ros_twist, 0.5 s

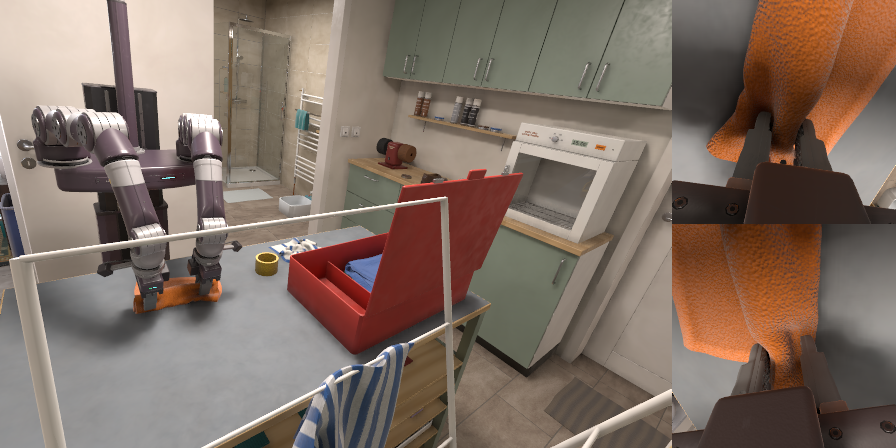R 474 -70 867, -33 0 -94, 94 0 -33, 31. L 476 71 868, -34 -1 -94, -94 0 34, 25. Base. Camera 1333 -204 1462, -70 61 -38, 61 78 13

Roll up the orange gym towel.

right_twist: {linear: {x: -0.005, y: 0.000, z: 0.001}, angular: {x: 0.00, y: -0.04, z: 0.00}}
right_gripper: {position: 0.025}
left_twist: {linear: {x: -0.002, y: 0.000, z: 0.000}, angular: {x: 0.01, y: 0.02, z: 0.00}}
left_gripper: {position: 0.022}
cmd_vel: {linear: {x: 0.000, y: 0.000}, angular: {z: 0.000}}
